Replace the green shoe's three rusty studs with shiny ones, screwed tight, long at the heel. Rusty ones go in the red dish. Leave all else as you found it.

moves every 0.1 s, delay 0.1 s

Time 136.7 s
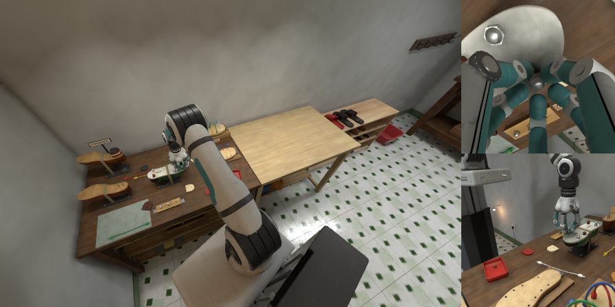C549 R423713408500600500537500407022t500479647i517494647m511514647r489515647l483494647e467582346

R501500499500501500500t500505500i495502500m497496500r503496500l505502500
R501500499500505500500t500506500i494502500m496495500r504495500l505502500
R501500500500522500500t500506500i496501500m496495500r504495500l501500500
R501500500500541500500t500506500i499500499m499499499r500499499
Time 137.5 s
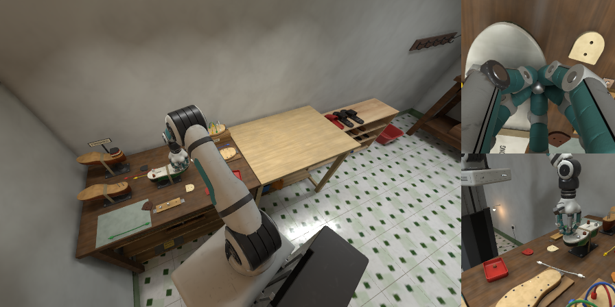C549 R423714409500600500449500414011t500486646i512495647m508510647r493512647l486495647e467583347

R501500500500551500500t500509495
R501499500500551500500
R501499500500551500500m489488491
R501499500500551500500l515506491
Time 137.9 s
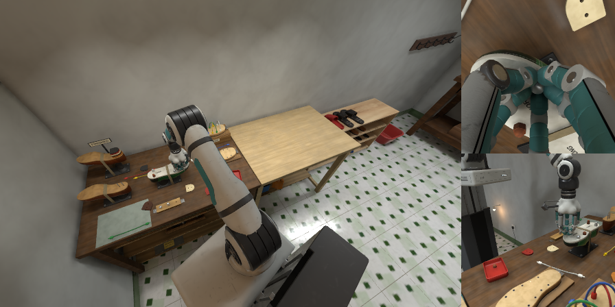C549 R423714408500600500403500475010t500486646i512495647m508510647r493511647l486495647e467582346

R501499500500551500500
R501499500500551500500
R501499500500550500500
R501499500500550500500
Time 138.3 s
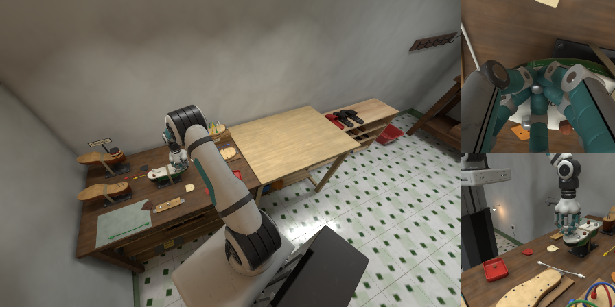C549 R423714408500600500413500550010t500486646i512495647m508510647r493511647l486496647e467582346

R502499500500551500500
R502499500500551500500r507485491
R501499500500551500500
R501499500500551500500
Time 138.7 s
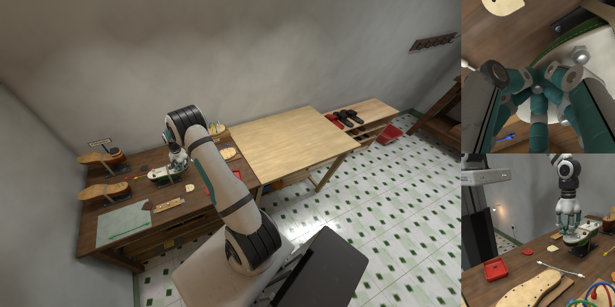C549 R423714409500600500473500596010t500486646i512495647m508510647r493511647l486496647e467583346

R502499499500551500500
R502499499500551500500
R502499499500550500500
R501499499500550501500i485508490m488489490r507484490l516506490
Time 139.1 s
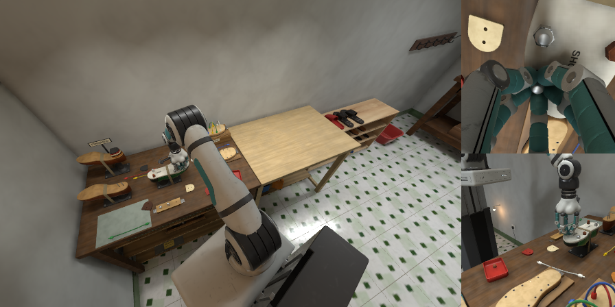C549 R423714408500600500548500587010t500486646i512495647m508510647r493511647l486496647e467582346

R501499499500551501500
R501499499500551500500
R501499499500551500500
R501499499500551500500
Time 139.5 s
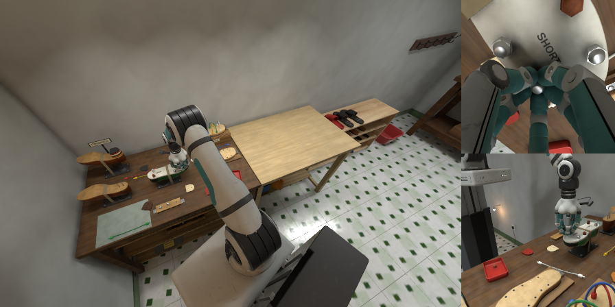C549 R423714408500600500596500528010t500486646i512495647m508510647r493511647l486496647e467582346

R501499499500551500500
R501499499500551500500
R501499499500551501500
R501499499500546500500
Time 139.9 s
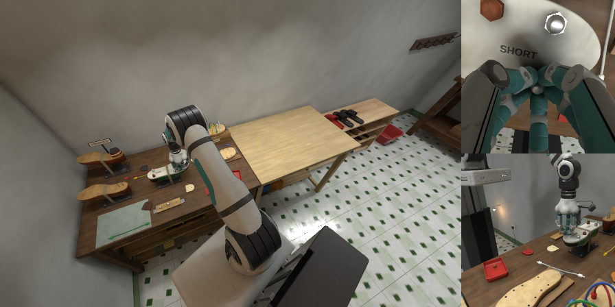C549 R423714408500600500588500452010t500486646i512495647m508510647r493512647l486496647e467582346

R501499500500527500500i486509491m488489491r505483490
hold
Rm489489491r503482491
hold
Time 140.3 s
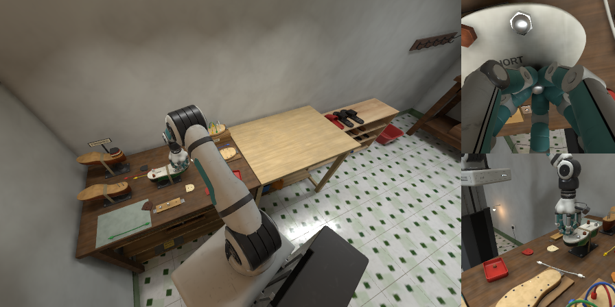C549 R423714409500600500574500433010t500486646i512496647m507510647r494512647l486496647e467583346

Rt500506497i490506494m492492494r504488494l512504493
Rt500502499i497502498m498498498r501496498l504501498
Rt500499500i500499500m501500500r500501500l499500500
R500499499i501500500m500501500
R500499499500494500500t500499500i501500500m500501500r499500500l499500500
R501499499500475500500r499500500
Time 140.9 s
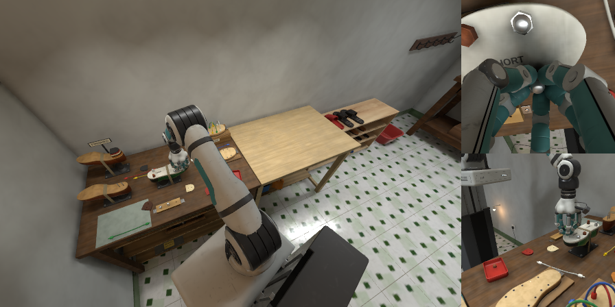C549 R423714409500600500577500436014t500485647i514496648m509512648r494514648l484495648e467582346

R501499499500458500500t500497499i503499499m502502499r497502499l497499499
R501499500500451500500t500496499i503498499m502503499r497503499
R501499500500450500500i503498499m502502500r498502500l497499500
R501499499500449501500t500499500m501502500r498502500
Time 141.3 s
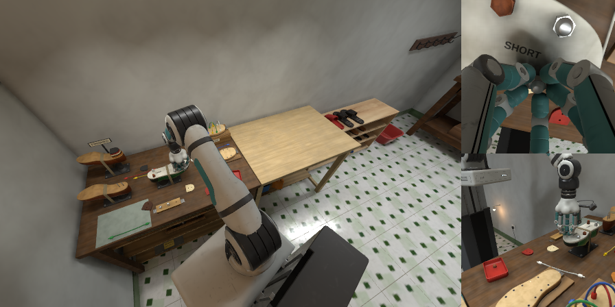C549 R423714409500600500600500500020t500481646i516494647m510514647r491516647l482494647e467583346

R501499499500449501500t500501501m501501500r499500500l499500500
R501499500500450500500r499500500l501500500
R501499500500449500500r499499500
R501499500500449500500
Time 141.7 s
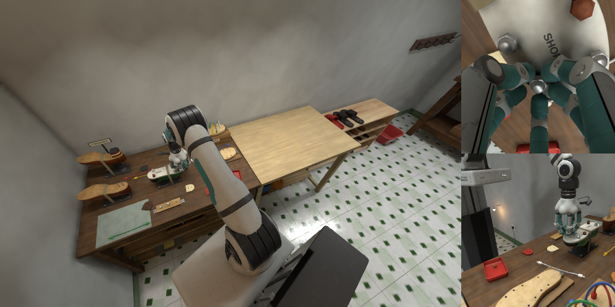C549 R423714408500600500570500571021t500482647i518494647m511515647r490516647l482494647e467583346

R501499500500450500500
R501499499500450500500
R501499499500449500500
R501499499500449501500
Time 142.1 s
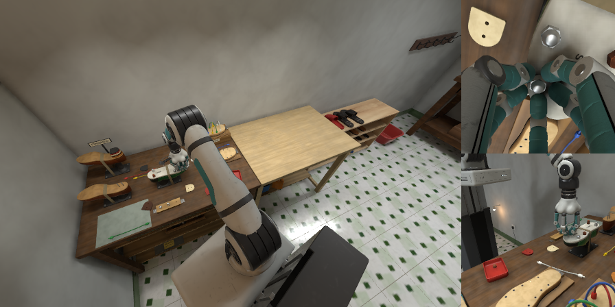C549 R423714408500600500501500600021t500482647i518494647m511515647r490515647l482494647e467582346

R501499500500449501500
R501499500500449500500
R501499500500450500500
R501499499500450500500
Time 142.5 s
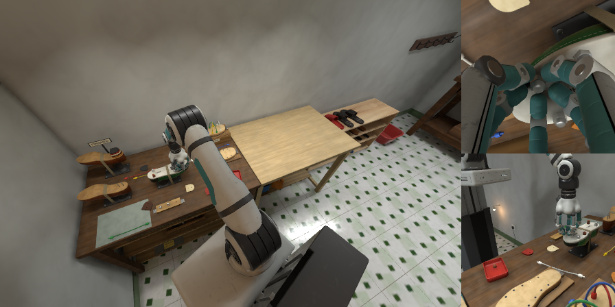C549 R423714409500600500430500572021t500482647i518494647m511515647r490515647l482494647e467583346

R501499499500449500500
R501499500500449500500
R501499500500449500500
R501499499500450500500
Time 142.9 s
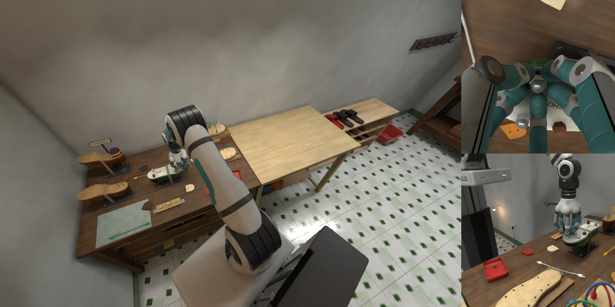C549 R423714409500600499400500502021t500482647i518494647m511515647r490515647l482494647e467583346

R501499499500450501500
R501499499500449501500
R502499500501449500500
R501499500501449500500
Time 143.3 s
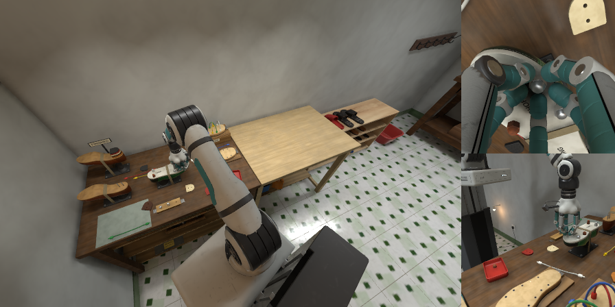C549 R423714408500600500428500431021t500482647i518494647m511515647r490515647l482494647e467582346

R501499499500450500500
R501499499500450500500
R501499500500449500500
R501499500500449500500
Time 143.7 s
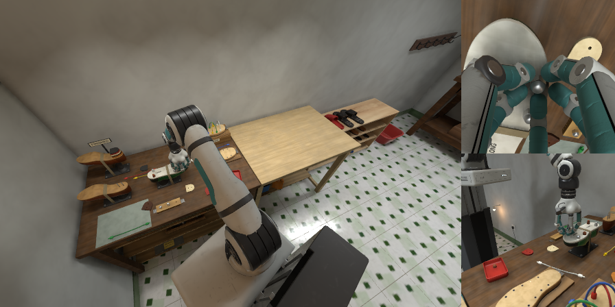C549 R423714409500600500497500400021t500482647i518494647m511515647r490515647l482494647e467583346

R501500500500456501500t500503500i498501500m498498500r501497500l503501500
R501500499500476501500t500505500i495502500m497496500r503495500l506502500
R501500499500493500500t500505500m497495500
Rt500505500i495502500m497495500r504495500l506502500
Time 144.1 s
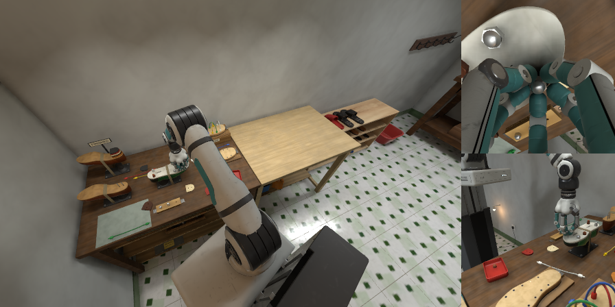C549 R423714409500600500537500407014t500485647i515495647m509513647r491512647l486495647e467583346

R501500500500507500500t500502499i498501499m498498499r502498499l503501499
R501500500500527500500t500505497i492502495m495493495r505493495l508503495
R501501500500544500500t500509494i487504491m492489491r507489491l512504491
R501500499500550500500t500510494i486505491m490487490r508487491l514504491
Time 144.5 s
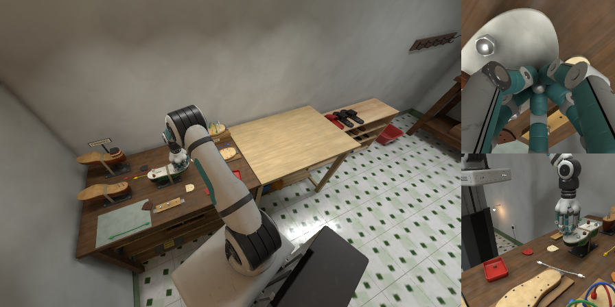C549 R423714409500600500501500400011t500487647i514495647m509512647r493511647l488496647e467583347

R502499499500551500500
R501499500500551500500i487506492m489489491r508489492l513503492
R501499500500551500500m487491491
R501499500500551500500i488506493m483493491l514503492
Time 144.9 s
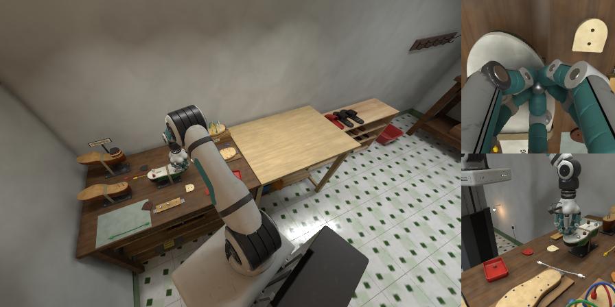C549 R423714409500600499431500428012t500487646i512495646m515507647r492511647l488496646e467583347

R501499499500551500500m480495491
R501499499500551500500m490493494r508488492
R500499500500551500500
R500499500500551500500
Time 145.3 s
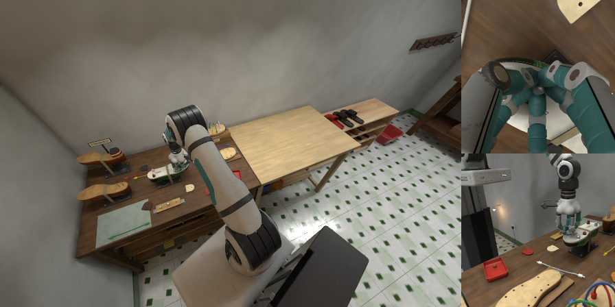C549 R423714408500600500400500498010t500487646i513496646m512507646r491511646l488496646e467583347

R500499500500550500500
R500499500500550500500m491492494
R501499500500551500500
R501499500500551500500
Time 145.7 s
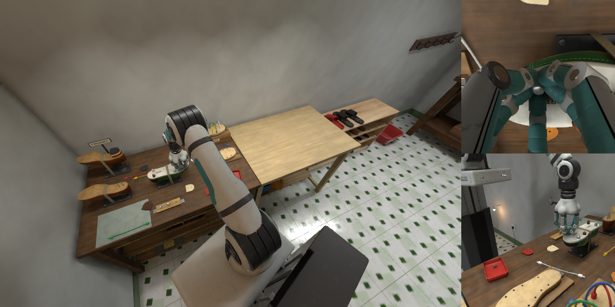C549 R423714408500600500427500568010t500487646i513495646m512507646r492511646l488496646e467583347

R501499500500551500500
R501499500500551500500
R501499500500551500500
R501499500500551500500m492492493l513504492
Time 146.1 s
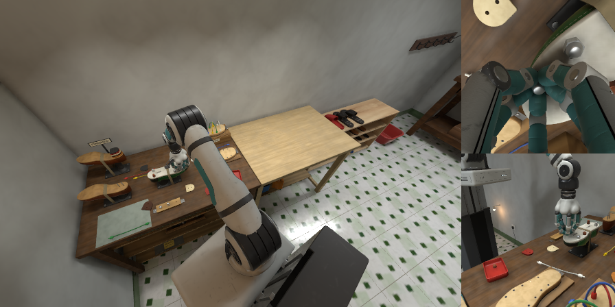C549 R423714408500600500496500600010t500487646i513495646m512506646r492511646l488496646e467583346

R501499500500551500500
R501499500500550500500
R501499500500550501500
R501499500500551501500
